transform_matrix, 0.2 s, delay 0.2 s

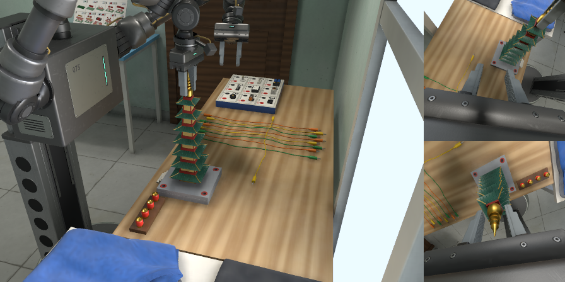R 447 8 344, 0 0 -100, -17 -98 0, 38. L 520 198 372, 12 -62 -78, -98 -19 0, 41. Base. Camera 803 -933 762, -25 82 -51, 96 29 1
right matrix: 0.985 -0.173 0.000 0.447 -0.173 -0.985 -0.001 0.008 0.000 0.001 -1.000 0.344; gripper: 0.038
left matrix: 0.148 -0.982 0.117 0.520 -0.766 -0.188 -0.615 0.198 0.626 0.001 -0.780 0.372; gripper: 0.041
base: 0.000 0.000 0.000

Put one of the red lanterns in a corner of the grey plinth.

right matrix: 0.997 -0.077 0.031 0.411 -0.078 -0.997 0.001 0.000 0.030 -0.004 -1.000 0.382
left matrix: 0.148 -0.982 0.117 0.520 -0.766 -0.188 -0.615 0.198 0.626 0.001 -0.780 0.373
